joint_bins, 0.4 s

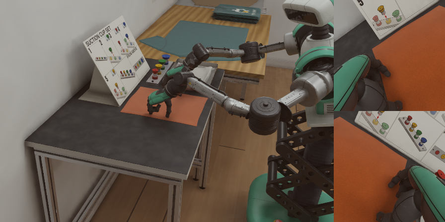R joints 78 10 -62 77 31 -78 60, 651 50 15, 0 13 -99, 100 -1 0, 36, tips 15 11 124, 15 82 126, 7 44 74, -10 40 66, -21 39 60. L joints 80 54 -65 90 62 -59 36, 656 252 15, -1 -14 -99, -100 2 1, 36, tips 15 -12 125, 15 -82 126, 6 -44 74, -10 -40 66, -21 -39 59. Torso joints 150. Base. Camera 315 1503 772, 21 -84 -50, -96 -26 4

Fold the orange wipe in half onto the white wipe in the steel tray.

128 129 128 129 128 128 128 51 128 137 128 128 119 128 128 128 128 128 128 128 128 128 128 128 128 128 129 128 128 128 52 128 119 128 128 138 128 128 128 128 128 128 128 128 128 128 128 128 128 128
